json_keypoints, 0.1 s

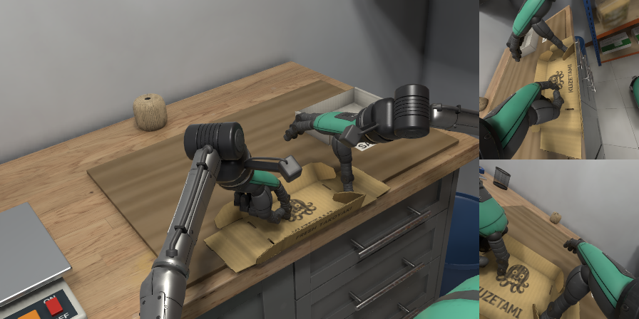R 584 -76 63, 31 13 -94, 95 5 31, 96, tips 14 -29 113, 21 123 113, 4 124 113, -12 124 110, -28 117 92. L 532 86 30, -7 12 -99, -45 88 14, 0, tips 33 -78 94, 29 -112 120, 5 -40 64, -10 -37 59, -22 -38 55. Base. Camera -21 443 583, 73 -43 -53, -56 -83 -9
{"right": {"points": [547.3, -92.2, 176.2, 529.0, -79.5, 44.8, 638.9, -73.4, 81.3], "thumb": [14.4, -29.3, 112.8], "index": [21.1, 123.3, 112.7], "middle": [4.2, 123.8, 113.4], "ring": [-12.1, 124.1, 110.2], "little": [-28.3, 117.4, 92.0]}, "left": {"points": [540.0, 70.7, 148.9, 527.0, 94.5, 31.6, 536.0, 76.8, 28.7], "thumb": [33.2, -78.4, 94.2], "index": [29.2, -112.4, 119.8], "middle": [5.4, -40.4, 63.7], "ring": [-9.9, -37.5, 58.6], "little": [-22.2, -37.6, 54.6]}, "base": [0.0, 0.0, 0.000]}

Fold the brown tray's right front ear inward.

{"right": {"points": [537.9, -76.0, 170.8, 519.8, -63.0, 39.4, 629.7, -57.1, 76.0], "thumb": [15.3, -30.1, 112.0], "middle": [4.1, 123.6, 113.5], "ring": [-12.1, 124.1, 110.3], "little": [-28.9, 119.8, 89.3]}, "left": {"points": [540.9, 68.3, 141.2, 526.2, 95.4, 24.8, 535.1, 77.8, 21.3], "thumb": [33.2, -78.2, 94.3], "index": [28.7, -109.9, 121.2], "middle": [5.4, -40.4, 63.6], "ring": [-10.0, -37.3, 58.2], "little": [-22.1, -37.7, 54.6]}, "base": [-0.1, 0.0, 0.000]}
